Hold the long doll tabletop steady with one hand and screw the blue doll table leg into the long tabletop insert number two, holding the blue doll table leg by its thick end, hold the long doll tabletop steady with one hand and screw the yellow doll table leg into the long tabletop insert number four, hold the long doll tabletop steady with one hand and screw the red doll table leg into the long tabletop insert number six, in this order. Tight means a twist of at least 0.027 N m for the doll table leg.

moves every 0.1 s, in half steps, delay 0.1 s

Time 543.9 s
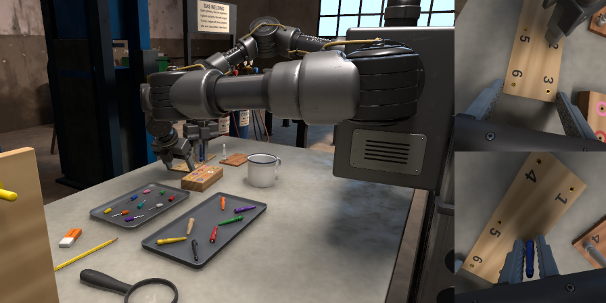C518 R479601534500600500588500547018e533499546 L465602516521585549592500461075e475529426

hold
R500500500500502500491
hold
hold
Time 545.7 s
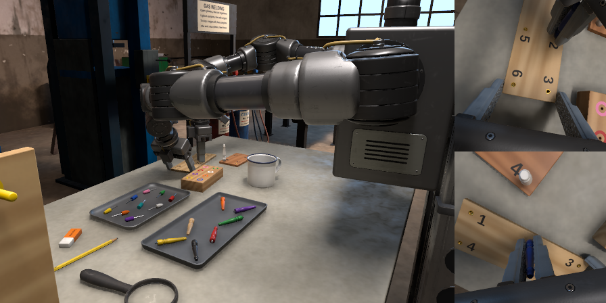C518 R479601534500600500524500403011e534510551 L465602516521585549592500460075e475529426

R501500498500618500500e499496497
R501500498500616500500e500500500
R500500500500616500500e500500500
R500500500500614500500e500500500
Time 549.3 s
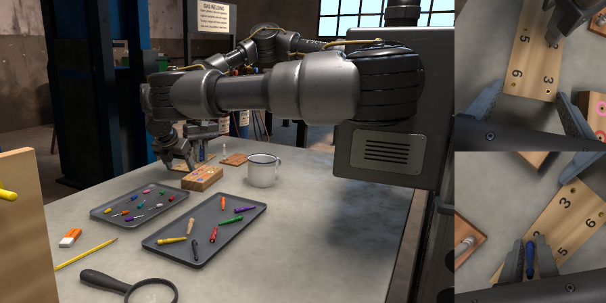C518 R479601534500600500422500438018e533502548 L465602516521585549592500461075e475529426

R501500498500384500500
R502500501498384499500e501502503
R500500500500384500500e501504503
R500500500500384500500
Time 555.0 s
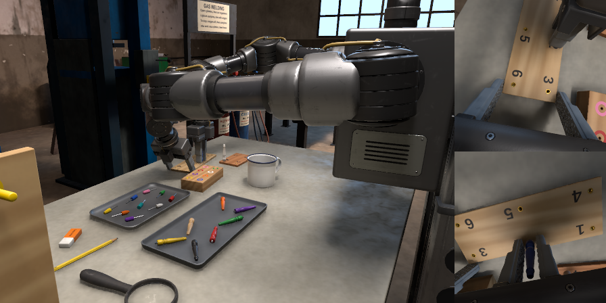C518 R479601534500600500533500594018e534512551 L465602516521585549592500460075e475530426

R501498498500388500500e498472493
R500500500500388500500
R500500500500388500500
R501500498500388500500e499474491
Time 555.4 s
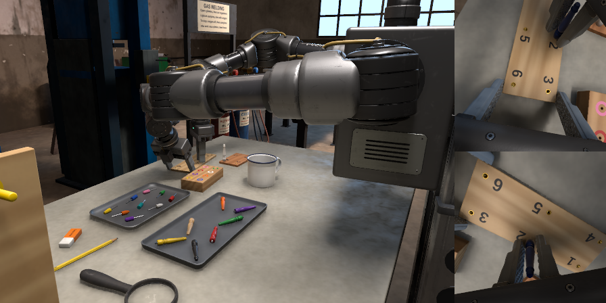C518 R479601534500600500456500590018e534507550 L465602516521585549592500460075e475529426

R500498500500390500500
R500498500500388500500e498484493
R500500500500388500500e500500500
R502500501500388500500
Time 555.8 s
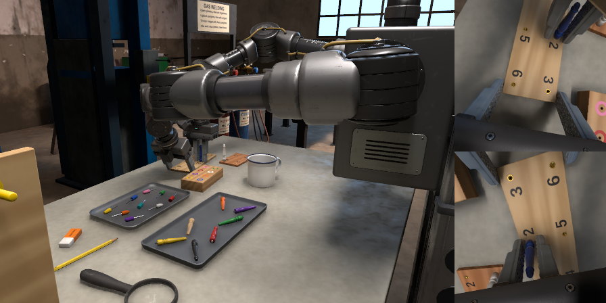C518 R479601534500600500403500522018e533503548 L465602515521585549592500461075e475529426

R502500501500390500500e500498500
R500498500500390500500e500500500
R498500499500388500500e500502500
R500500500500388500500e500502500
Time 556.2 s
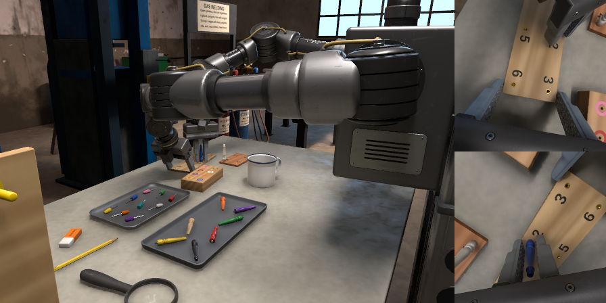C518 R479601534500600500415500447018e533503548 L465602516521585549592500461075e475529426

R500500500500388500500
R502500501500388500500e500500500
R500500500500388500500e501502503
R500500500500388500500e501502503
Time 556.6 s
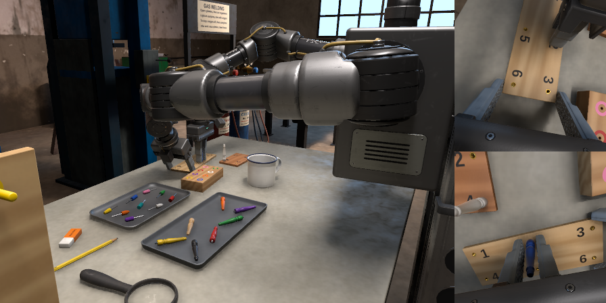C518 R479600534500600500468500405018e533502548 L465602515521585549592500461075e475529426

R500500500500388500500e501502503
R501500498500388500500e501502503
R500500500500388500500
R500500500500388500500e500500500
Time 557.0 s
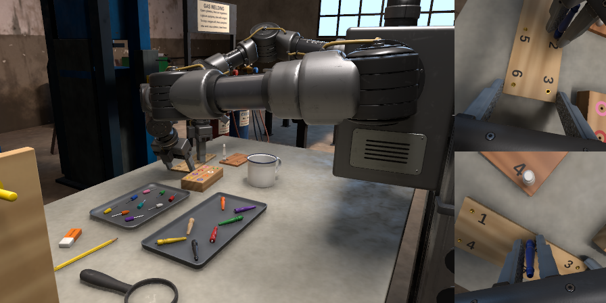C518 R479601534500600500546500411018e533503548 L465602516521585549592500460075e475529426

R500498500498388499500
R500500500498388499500e501504503
R500498500500388500500e501504503
R500500500500388500500
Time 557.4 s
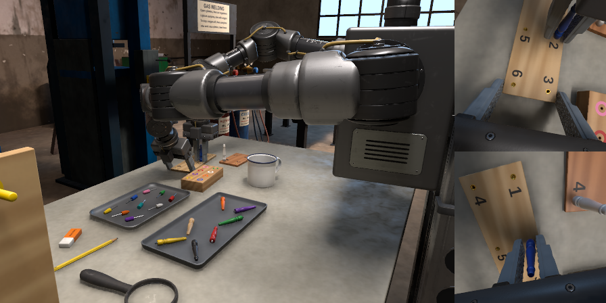C518 R479601534500600500598500480018e533503548 L465602515521585549592500460075e475529426

R500500500500396500500
R501500498500432500500
R501498498500472500500
hold
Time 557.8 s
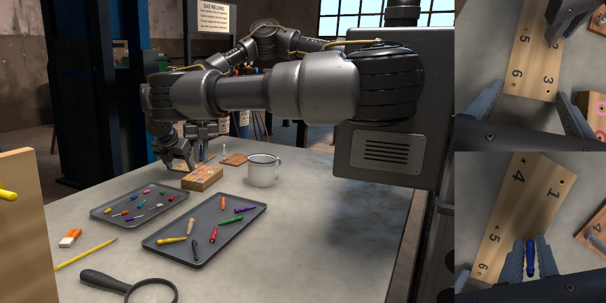C518 R479601534500600500596500529018e533500547 L465602515521585549592500461075e475529426

R499500502500500500491
hold
hold
hold
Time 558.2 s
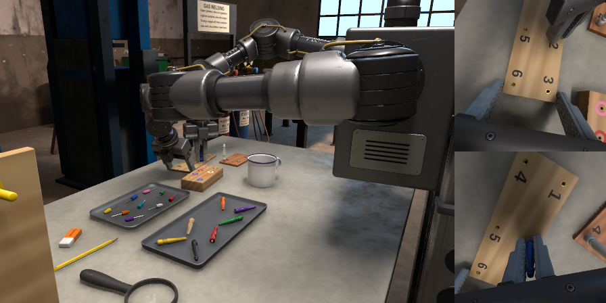C518 R479601534500600500596500530011e533500546 L465602516521585549592500460075e475529426

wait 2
R500500500500544500500
R500500500500590500500
R500500500500610500500
R500500500500610500500
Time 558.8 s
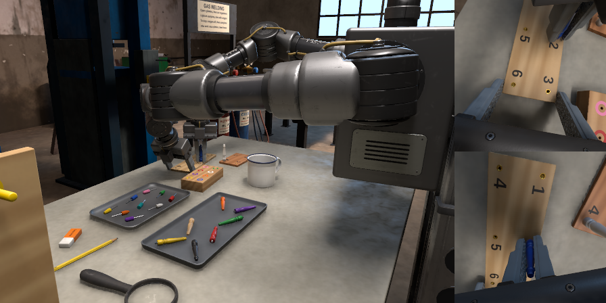C518 R479601534500600500598500480011e533504548 L465602516521585549592500461075e475529426

R500500500500610500500
R500500500500612500500
R500500500500610500500
R501500498500610500500
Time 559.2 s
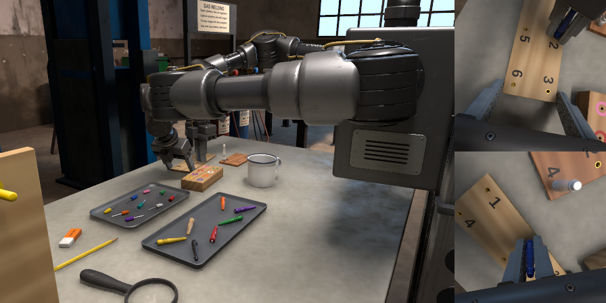C518 R479601534500600500555499417011e534509551 L465602516521585549592500461075e475529426

R500500500502612501500e503508505
R500500500500612500500e499496497
R500500500500612500500
R500500500500610500500e500500500
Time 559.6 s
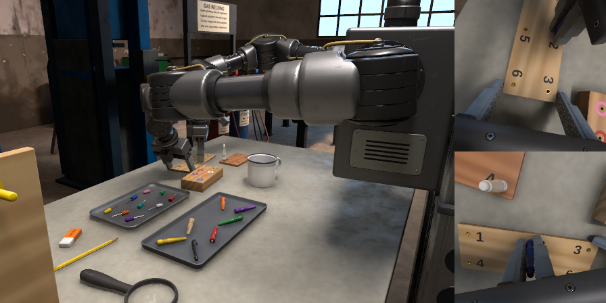C518 R479601534500600500489500401011e534510551 L465602516521585549592500461075e475529426

R500500500500612500500
R500500500501612498500e500496500
R500500500501612498500e500496500
R500500500500612500500e499494497
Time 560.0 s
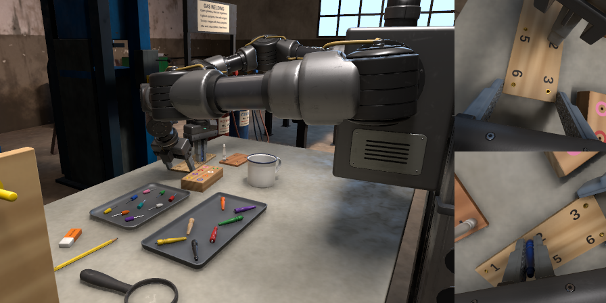C518 R479601534500600500416500446011e534510551 L465602516521585549592500461075e475529426

R500500500500610500500
R500500500500612500500e500500500
R500500500500610500500e499496497
R500500500500610500500e499496497
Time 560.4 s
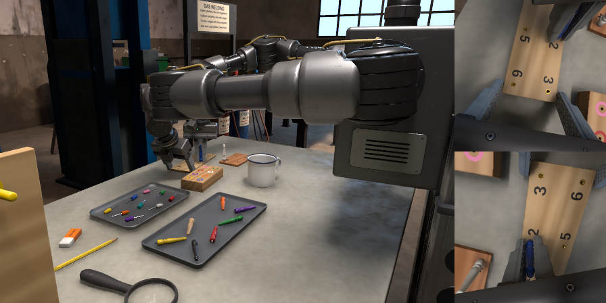C518 R479601534500600500401500512011e534511551 L465602516521585549592500461075e475529426

R500500500500612500500e499498497
R500500500500612500500
R500500500500612500500e500500500
R502500501498612499500e500498500
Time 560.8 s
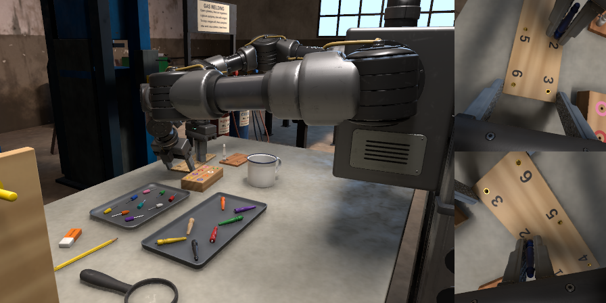C518 R479601534500600500439500579011e534510551 L465602515521585549592500461075e475529426

R500500500500612500500e499494497
R500500500500612500500
R500500500500610500500e500502500
R500500500500604500507
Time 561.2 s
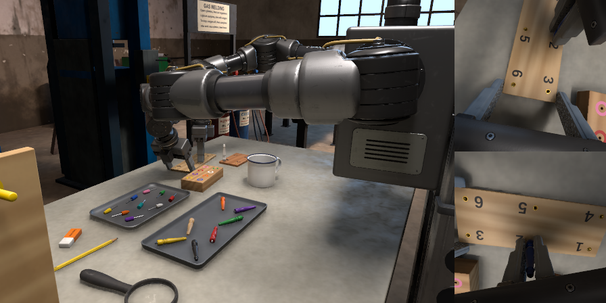C518 R479601534500600500524500597011e534511551 L465602515521585549592500461075e475529426

R500500500500566500500
R501500498500528500500
hold
R501500498500492500500
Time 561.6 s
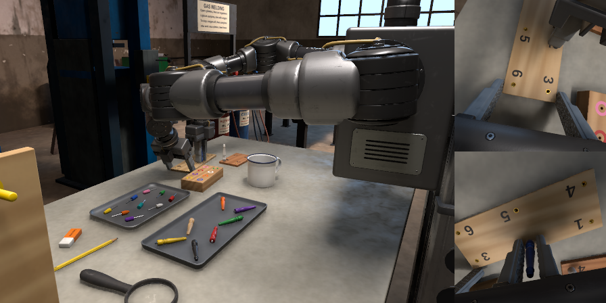C518 R479601534500600500551500586018e534512551 L465602515521585549592500460075e475529426

R500500500498452499500
R500500500500410500500e499476496
R500498500500388500500
R500498500500384500500
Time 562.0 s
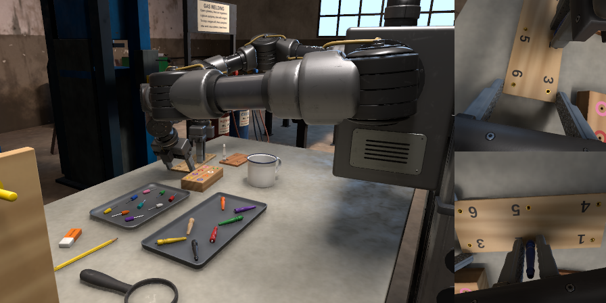C518 R479601534500600500512500599018e534510551 L465602516521585549592500460075e475529426

R500498500500382500500
R500500500500382500500e497470489
R500500500500382500500
R500498500500382500500e498484493
